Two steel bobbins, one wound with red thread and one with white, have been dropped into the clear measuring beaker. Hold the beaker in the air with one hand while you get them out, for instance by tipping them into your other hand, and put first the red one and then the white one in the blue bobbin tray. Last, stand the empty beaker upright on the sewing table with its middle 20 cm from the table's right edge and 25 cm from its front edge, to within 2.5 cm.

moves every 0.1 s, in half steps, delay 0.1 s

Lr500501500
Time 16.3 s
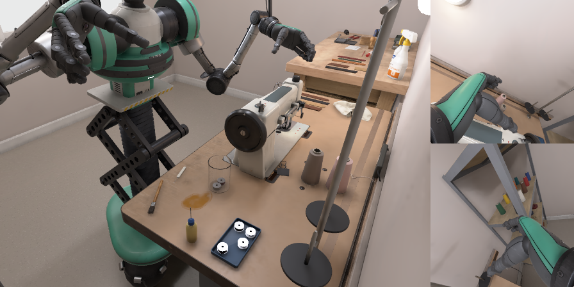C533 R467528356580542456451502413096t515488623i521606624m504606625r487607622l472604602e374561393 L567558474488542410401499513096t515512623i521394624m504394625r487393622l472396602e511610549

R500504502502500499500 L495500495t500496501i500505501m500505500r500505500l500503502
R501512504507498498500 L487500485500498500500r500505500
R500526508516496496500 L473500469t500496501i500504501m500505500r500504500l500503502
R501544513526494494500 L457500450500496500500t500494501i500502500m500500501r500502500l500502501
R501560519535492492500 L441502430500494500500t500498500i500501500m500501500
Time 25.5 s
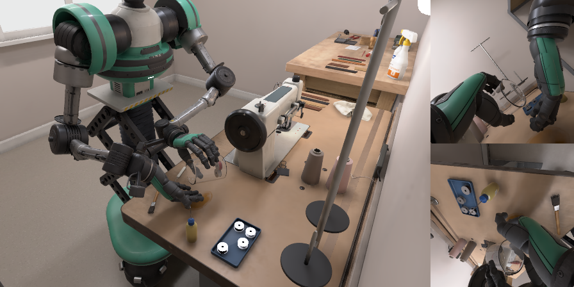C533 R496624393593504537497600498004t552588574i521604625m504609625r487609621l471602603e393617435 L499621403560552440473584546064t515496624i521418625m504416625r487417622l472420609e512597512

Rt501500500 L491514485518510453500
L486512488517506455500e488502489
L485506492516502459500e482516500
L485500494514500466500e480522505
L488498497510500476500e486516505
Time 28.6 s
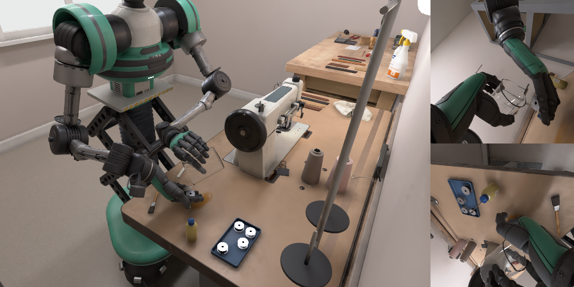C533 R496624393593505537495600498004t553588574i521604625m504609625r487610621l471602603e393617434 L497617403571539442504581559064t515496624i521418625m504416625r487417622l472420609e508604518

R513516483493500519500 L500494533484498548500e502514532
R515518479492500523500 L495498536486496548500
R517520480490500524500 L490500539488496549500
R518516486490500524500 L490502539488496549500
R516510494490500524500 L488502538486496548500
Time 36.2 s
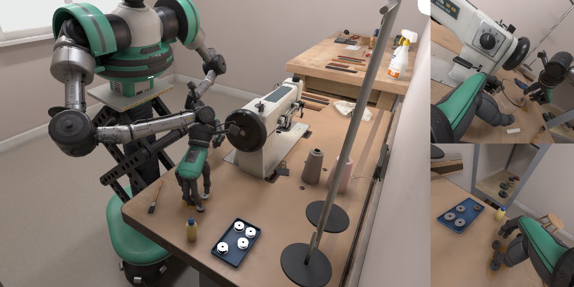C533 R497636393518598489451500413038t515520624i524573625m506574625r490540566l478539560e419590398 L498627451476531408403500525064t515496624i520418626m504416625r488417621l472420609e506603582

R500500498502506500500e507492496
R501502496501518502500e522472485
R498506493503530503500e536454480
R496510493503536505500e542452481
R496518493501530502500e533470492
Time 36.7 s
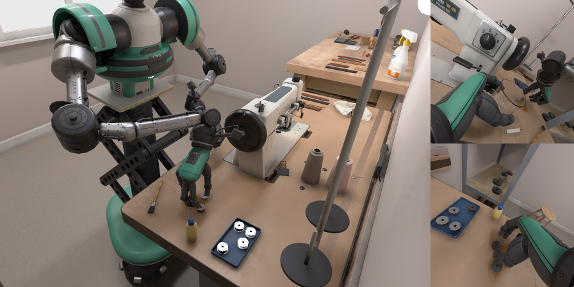C533 R497637392515598489438500421038t515520624i524573625m506574625r490540566l478539560e423585396 L498627451477531408403500525064t515496624i520418626m504416625r488417621l472420609e506603582

R499530498501516502500e518494502
R500534500502506500500
R500530500
R498520500
hold
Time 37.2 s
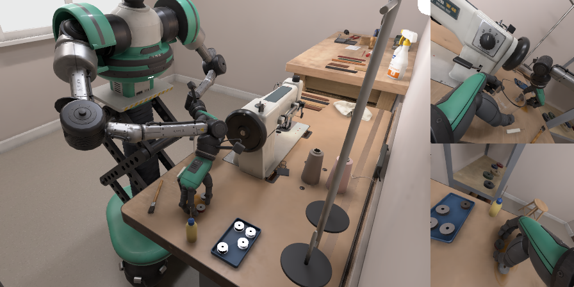C533 R497644391513598488430500429038t515520624i524573625m506573624r490540566l478539560e428583396 L498627451476531408403500525064t515496624i520418626m504416625r488417621l472420609e506603582

R500508502
Rm500501501
hold
Rt500506500i500495500m500496501
Rt500511500i500489500m500490501
Rt500511500i500489500 Lt501482500i501509499r500503500
Rt500510500i500489500m500490501
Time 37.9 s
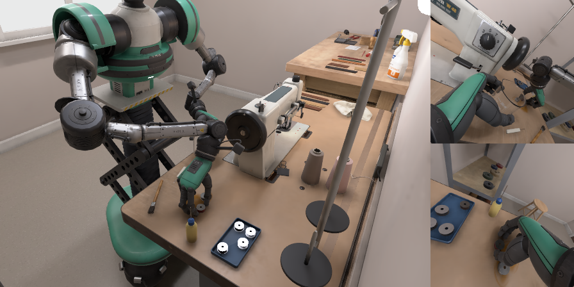C533 R496644391512598487430499429029t515525624i524568625m507570624r490540566l478539560e428583396 L498627451476531408403500525064t515496624i520418626m504416625r488417621l472420609e506603582

Rt500503500i500495500m500491501
Rt501502499i499500499m500501500
Rt501507497i499500498m499501499r500500497l501500497
Ri499500499
Rt501508498i499496499m499497500r500500497
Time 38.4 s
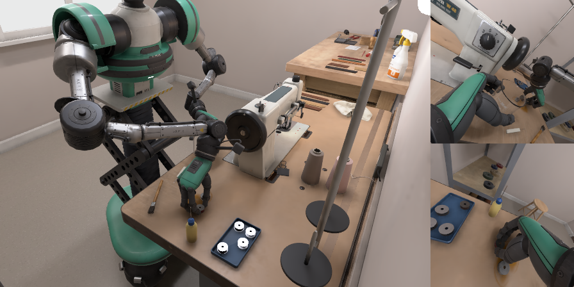C533 R496644391513598487430500429019t515530624i524563625m507565624r490540565l479539559e428583396 L498627451477531408403500525064t516496625i521418625m504416625r488417621l472420609e506603582

Ri499494500r500500497l500500498
Rt500506499r500500497l500500498
Rr500500497l500500498
Ri500496499r500501497l501501498
R500496502
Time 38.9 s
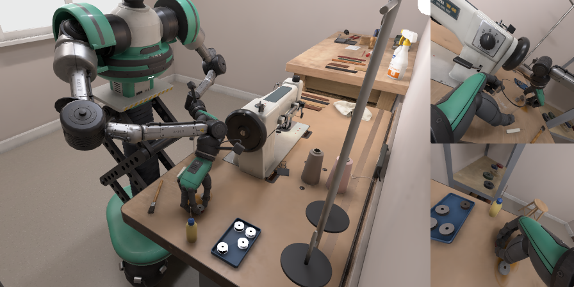C533 R497644391513598487430500429018t515530624i524562626m506564624r490540560l479539555e428583396 L498627451477531408403500525064t516496625i521418625m504416625r488417621l472420609e506603582

R501482502
R512460495500502500500r499501499l500501498
R528440488500504500500e529464493
R554440472500510500500e552456498
R579454454500514500500e575462514
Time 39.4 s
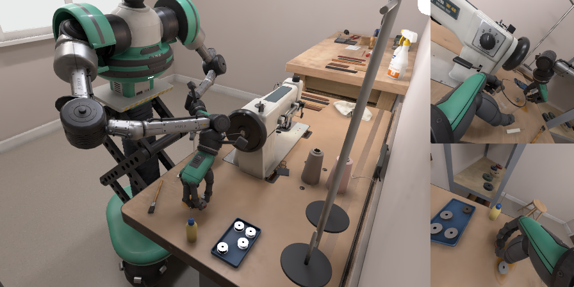C533 R499637390512598488429500429018t514530624i524562626m506564625r490541558l479541552e430580395 L498627451477531408403500525064t516496625i521418625m504416625r488417621l472420609e506603582

R581480429500516500500e578476527
R567500405500516500500e570480532
R544512404498514500500
R527512424498510500500
R515508456
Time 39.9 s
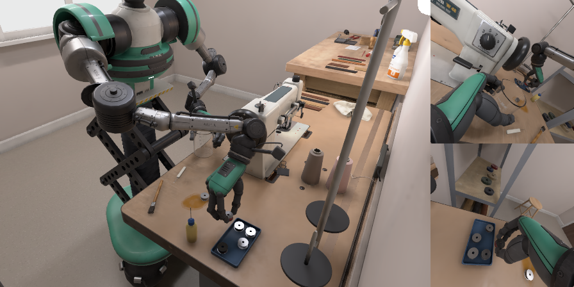C533 R516632371510599487420500440018t514530624i524562626m506564625r490541558l479541552e448573401 L498627451477531408403500525064t516496625i521418625m504416625r488417621l472420609e506604582

R507504481499502498500
hold
hold
R498502500
R502512499
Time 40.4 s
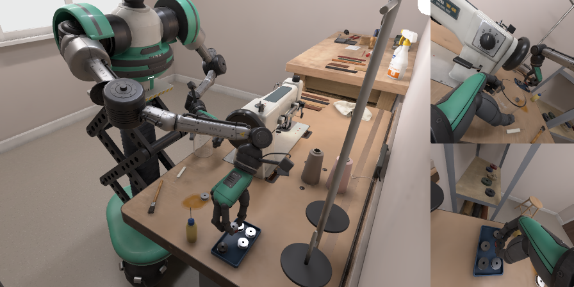C533 R518633366510598486419500442018t514530624i524562626m506564625r490541558l479541552e452572404 L498627451476531408403500525064t516496625i521418625m504416625r488417621l472420609e506603582

R505526497
R505534497
R502536499
R500530500
R500520500
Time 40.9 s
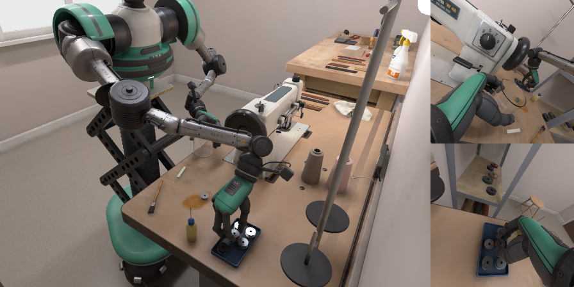C533 R519640365510598486419500442018t514530624i524562626m506564625r490541558l479541552e454575407 L498627451476531408403500525064t516496625i521418625m504416625r488417621l472420609e506603582

R500508500
hold
hold
Rt500504499i499498499m500499499
Rt501500500i500499500m500499500
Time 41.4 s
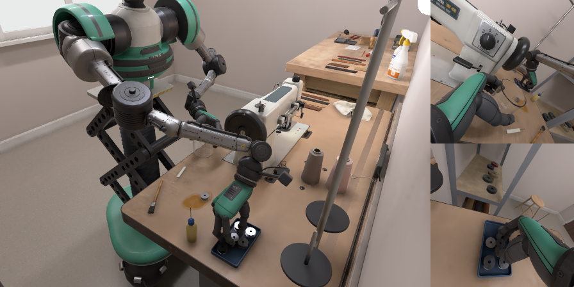C533 R519642365510598486419500442018t514530624i524562626m506564625r490541558l479541552e455576408 L498627451476531408403500525064t516496625i521418625m504416625r488417621l472420609e506603582

Rt500499500i500501500m500501500
R500500500t500498500i500502500m500502500
Rt500498500i500503500m500503500
Rt500498500i500503500m500504501
Rm500504501
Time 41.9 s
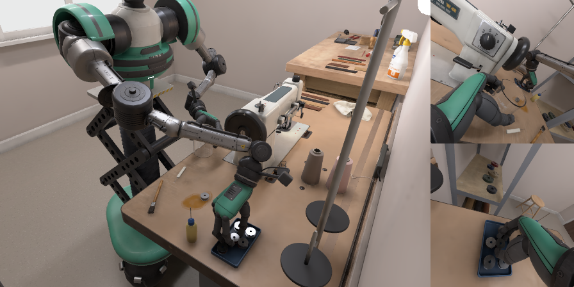C533 R519642365510598486419500442023t514527624i524564626m506566624r490541558l479541552e455576408 L498627451476531408403500525064t516496625i521418625m504416625r488417621l472420609e506604582

hold
R500494500m500503501
R500482500m500503501
R497466503500496500500i500502500m500501500r500500502l500499501
R493454513500492500500i500503500m500498500r500498503l500499504
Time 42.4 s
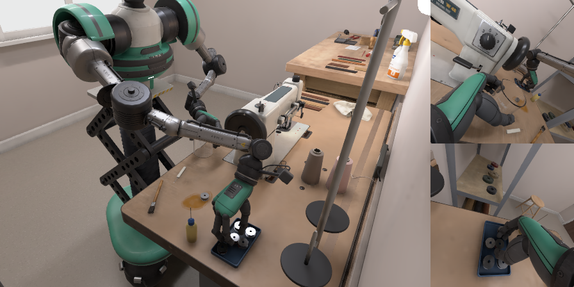C533 R519640365510598486419500442026t514526624i524566626m506570625r490541558l478541552e455575407 L498627451476531408403500525064t516496625i521418625m504416625r488417621l472420609e506604582

R482460533500482500500i500502500r501498504l500499503
R470478556500468498500r500498503e428498449
R457494574500458498500r500500502l500500502e417500451
R453500583500452498500r500500502e420502457
R452502585500452500500r500500502e428502468
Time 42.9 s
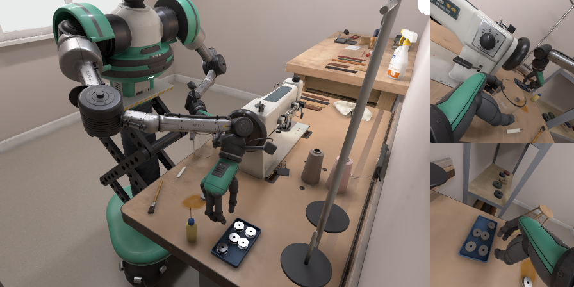C533 R511633379516598489439501420027t514526624i524568626m506568625r490539563l478540557e436574395 L498627451476531408403500525064t516496625i521418625m504416625r488417621l472420609e506603582

R452506585500452500500r500500502l500500502e436502476
R455506584500452500500e443498482
R455510582500454500500r500501501e448498485
R462506569500460498500r500501501l501499502
R473504549500470498500l501499501
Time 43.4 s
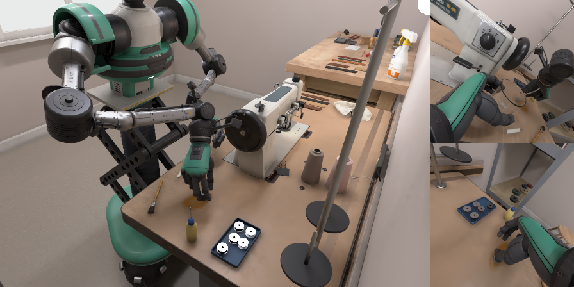C533 R501635399520598494473499404027t514526624i524568626m506568625r490540565l478540558e424574391 L498627451476531408403500525064t516496625i521418625m504416625r488417621l472420609e506603582

R485504529502482500500
R492502515
hold
hold
hold
R502500499500490500500t501494500i499505499m501506500
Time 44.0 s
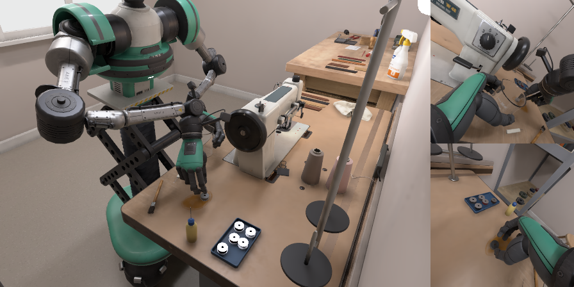C533 R498635404520598497484500401027t514526624i524568626m506568625r490540566l479539559e420574390 L498627451476531408403500525064t516496625i521418625m504416625r488417621l472420609e506603582

R505502497500476502500
R505502495500464502500
R507502496500456502500t500498500i500502500m500502500 Lt500483499i499509499
R507506498499454504500
R507512498501458504500
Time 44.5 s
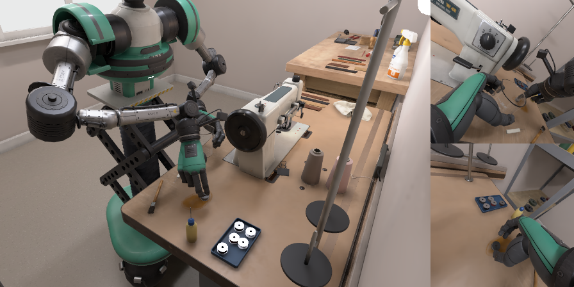C533 R499636403519598501507500400038t515521624i523573625m507573625r490540566l479539559e415572388 L498627451476531408403500525064t516496625i521418625m504416625r488417621l472420609e506603582

R505524497501474502500e486492497
R502534499500488500500e498502500
R500534502
R500528502
R500514500
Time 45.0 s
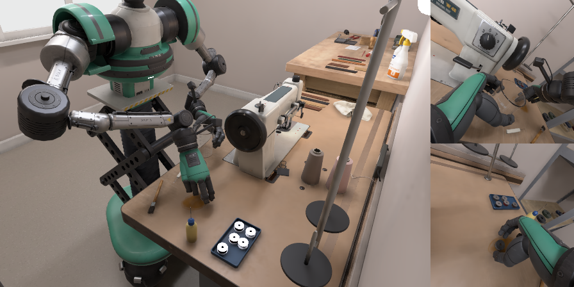C533 R500643403516599505527500404038t515520624i523573625m506574625r490540566l479539559e412571388 L498627451476531408403500525063t516495624i520418625m504416625r487417621l472420609e506604582

hold
hold
hold
Rt500506500i500496500m500496501
Rt500512500i500490500m500491501
Rt500512500i500489500m500490501
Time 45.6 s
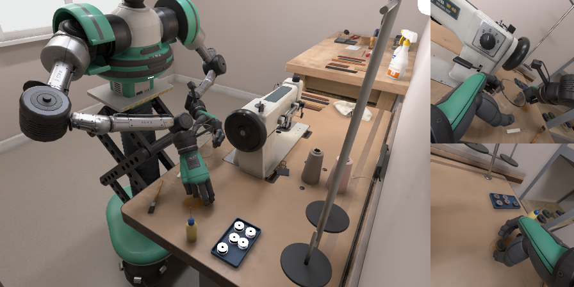C533 R500644403517598504527499404033t515523624i523571625m507572624r490540566l479539559e412572388 L498627451476531408403500525063t516495624i520418625m504416625r487417621l472420609e506604582

Rt500511500i500489500m500489501
Rt500499500i500496500m500496501
Ri500496500m500502500
Rt500505498i500499500m499498499
Rt500511497i500498499m499496499r500500498l500500498
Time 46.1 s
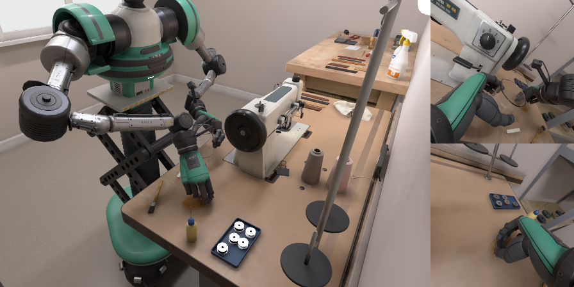C533 R500644403517598504527499404019t515528625i524560625m507565625r490540566l479539559e412572388 L498627451476531408403500525063t516495624i520418625m504416625r487417621l472420609e506604582

Rr500500497
Ri499497499l501500497
Rr500500497
Rt500507499r500500497l501501498
Rl500500498
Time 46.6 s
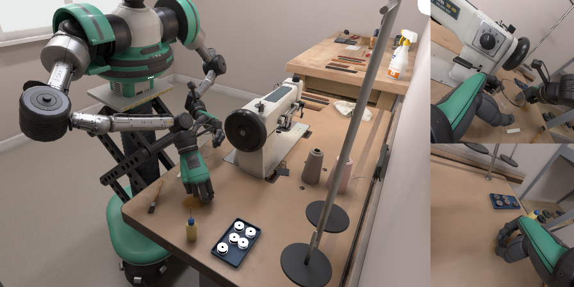C533 R501643403517598504527499404016t515532624i523560625m506565625r490540561l479539556e412572388 L498627451476531408403500525063t516495624i520418625m504416625r487417621l472420609e506604582

R497498503r500500497l500500498 Lt499483500
R497484503
R503466495502498500500m500495499r500501498l500501498
R513448483500490500500
R525448465500478500500
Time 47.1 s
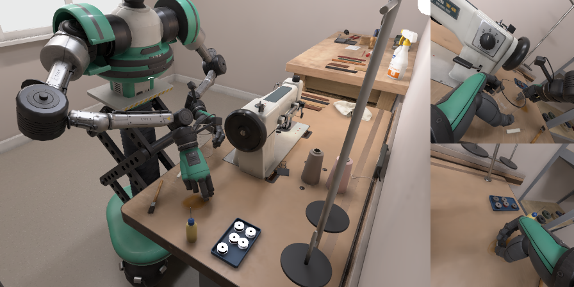C533 R501638402516599505530500405016t515531625i523560625m506565626r490541558l479540553e411569387 L498627451476531408403500525064t515496624i520418625m504416625r487417621l472420609e506604582

R542460447502464500500r499501499l500501499
R553472429502454500500e487466493
R557478419500448498500e493470494
R550486407500446498500e497476495
R539500394500448500500
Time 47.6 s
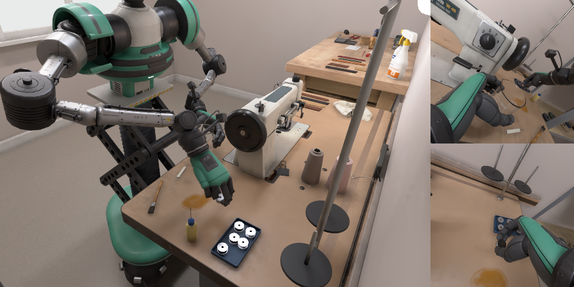C533 R513630384512599512565501424016t515531625i523560625m506565626r490541557l478541552e409562385 L498627451476531408403500525064t515496624i520418625m504416625r487417621l472420609e506603582

R528508387500452498500
R523514392500456498500
R519514398499460498500e538500503
R517510416499468498500
R511506437499476498500
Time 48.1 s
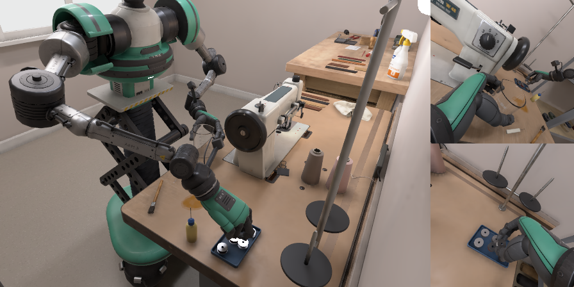C533 R519633360508598516587501451016t515531625i523560625m506565626r490541557l478541552e414561386 L498627451477531408403500525064t515496624i520418625m504416625r487417621l472420609e506603582

R506506468500486500500
R503502488498494500500
hold
R498500501 Lt501482500
R498502501
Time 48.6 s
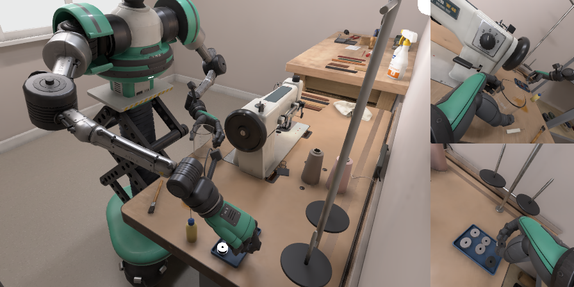C533 R520633354507598516591500459016t515531625i523560625m506565626r490541557l478541552e419564387 L498627451476531408403500525064t515496624i520418625m504416625r487417621l472420609e506603582

R499512506
R499524512
R499534514
R500536510
R499530506
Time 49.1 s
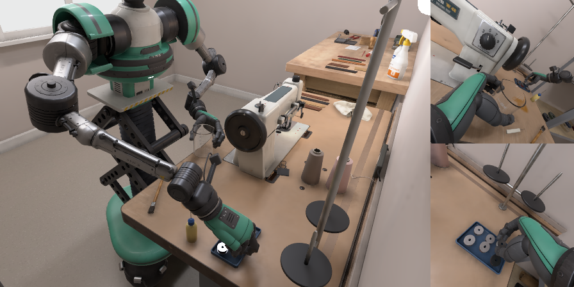C533 R520639356507598516591500459016t515531625i523560625m506565626r490541557l478541552e419565387 L498627451476531408403500525064t515496625i520418625m504416625r487417621l472420609e506603582

R500520502
hold
R498516501t499509498i500499500r500501500
hold
hold
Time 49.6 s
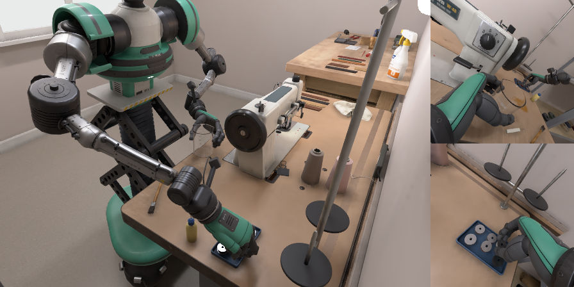C533 R520640356509598515591499459016t515530625i523558625m506563625r490542557l478541552e420567388 L498627452476531408403500525064t515496625i520418625m504416625r487417621l472420609e506603582

R498506501
R500496500501504502500
R500494500501518502500
R500492500500532502500e496476493
R498494501500542502500e498474493
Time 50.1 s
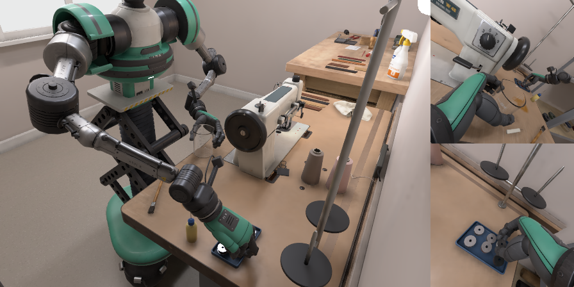C533 R520640356508598515587500451016t515531625i523559625m506565626r490542557l478541552e419566387 L498627451476531408403500525064t515496625i520418625m504416625r487417621l472420609e506603582

R498496501500548500500
R498498501500548500500
R498500500500546500500
R500504500500538500500
R500510500500528500500
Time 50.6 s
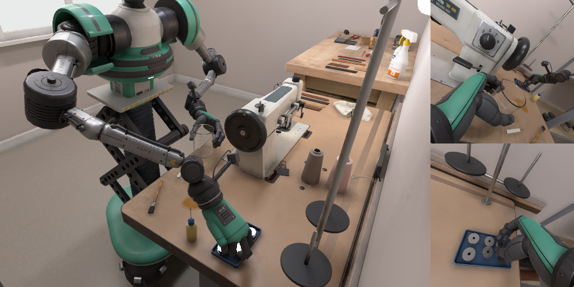C533 R520640356514598511561500421016t515531625i523560625m506565626r490542557l478541552e419563386 L498627451476531408403500525064t515496625i520418625m504416625r487417621l472420609e506604582

R500514500500514500500
R500514502
R500508500
hold
R500506500
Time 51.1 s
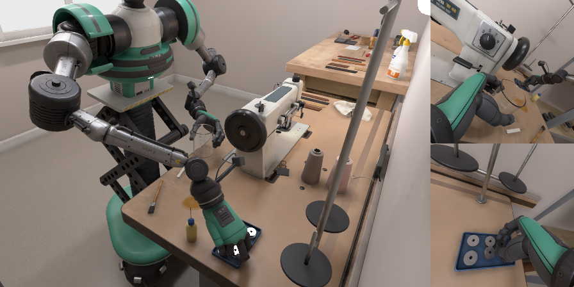C533 R520642356515598509554500416016t515531625i523560625m506565625r490542557l478541552e421565387 L498627451476531408403500525064t515496625i520418625m504416625r487417621l472420609e506604582

hold
Rt499506498m500497499
Rt500502500i500499500m500499500
Rt500499500i500501500m500501500
Rt500499500i500502500m500502500
